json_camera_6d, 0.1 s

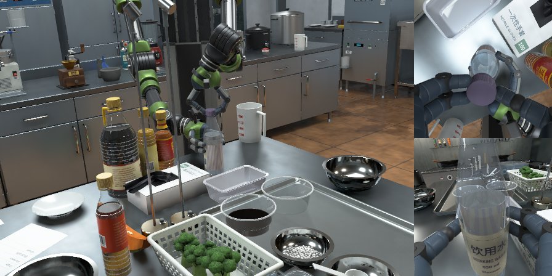R 18 20 1392, 48 40 -78, -88 20 -44, 53, tips 0 -33 144, 12 37 146, -12 37 146. L 12 -74 1355, 12 94 32, -99 9 12, 24, tips 0 20 128, 12 -21 130, -12 -20 130. Camera 584, -6 -94 -32
{"right": {"position": [0.018, 0.020, 1.392], "rotation": [0.018, -0.893, -0.450, -0.876, 0.203, -0.437], "gripper": 0.053, "thumb": [0.000, -0.033, 0.144], "index": [0.012, 0.037, 0.146], "middle": [-0.012, 0.037, 0.146]}, "left": {"position": [0.012, -0.074, 1.355], "rotation": [-0.083, 0.331, -0.940, -0.989, 0.087, 0.118], "gripper": 0.024, "thumb": [0.000, 0.020, 0.128], "index": [0.012, -0.021, 0.130], "middle": [-0.012, -0.020, 0.130]}}

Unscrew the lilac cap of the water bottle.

{"right": {"position": [0.017, 0.026, 1.395], "rotation": [0.019, -0.887, -0.461, -0.877, 0.207, -0.434], "gripper": 0.038, "thumb": [0.000, 0.003, 0.130], "index": [0.012, 0.003, 0.136], "middle": [-0.012, 0.003, 0.135]}, "left": {"position": [0.011, -0.071, 1.356], "rotation": [0.304, 0.294, -0.906, -0.946, 0.209, -0.249], "gripper": 0.009, "thumb": [0.000, -0.003, 0.112], "index": [0.012, -0.002, 0.121], "middle": [-0.012, -0.002, 0.120]}}
